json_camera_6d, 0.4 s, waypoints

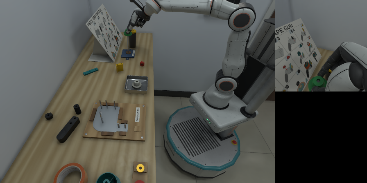R -62 -425 1056, -54 56 62, 2 -73 68, 14, tips 22 41 176, 22 89 178, 9 63 89, -14 60 80, -31 59 72. Base. Camera 1481, 2 -71 -70
{"arm": {"position": [-0.062, -0.425, 1.056], "rotation": [-0.840, -0.378, -0.390, 0.016, -0.734, 0.678], "gripper": 0.014, "thumb": [0.022, 0.041, 0.176], "index": [0.022, 0.089, 0.178], "middle": [0.009, 0.063, 0.089], "ring": [-0.014, 0.060, 0.080], "little": [-0.031, 0.059, 0.072]}, "base": [0.000, 0.000, 0.000]}

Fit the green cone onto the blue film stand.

{"arm": {"position": [-0.065, -0.363, 1.117], "rotation": [-0.840, -0.379, -0.389, 0.016, -0.734, 0.679], "gripper": 0.000, "thumb": [0.023, 0.060, 0.171], "index": [0.025, 0.071, 0.172], "middle": [0.009, 0.063, 0.089], "ring": [-0.014, 0.061, 0.079], "little": [-0.030, 0.059, 0.073]}, "base": [0.000, 0.000, 0.000]}
